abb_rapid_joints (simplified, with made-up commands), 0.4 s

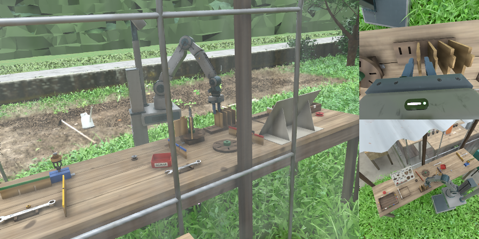R joints 16 31 -23 121 22 33 20, 406 -248 932, 0 0 -100, 97 25 0, 28. Torso joints 572. Base. Camera -288 -1989 1464, 22 93 -29, 96 -25 -9
MoveAbsJ [16.2,30.7,-23.4,120.8,21.9,32.5,20.5], v10, fine, tool0;
g_MoveTo 28.1;
Set_torso [571.8];
Set_base [0.0,0.0,0.0];

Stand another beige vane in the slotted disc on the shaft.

g_MoveTo 0.1;
